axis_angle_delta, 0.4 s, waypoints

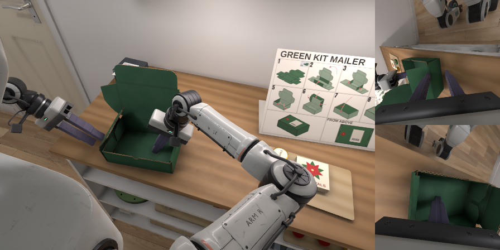R 452 -41 16, -5 43 -90, -11 90 43, 0. L 395 143 70, 16 -64 -75, -9 75 -66, 48. Base. Camera 57 -288 647, 63 21 -75, 31 -95 0

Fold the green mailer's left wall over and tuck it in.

right position: -0.1 0.0 -0.9; rotation: -0.70 0.67 -0.25 0.4
left position: 0.5 -4.4 0.4; rotation: 1.00 0.07 -0.06 7.0; gripper: 4.8
base: 0.0 0.0 0.0
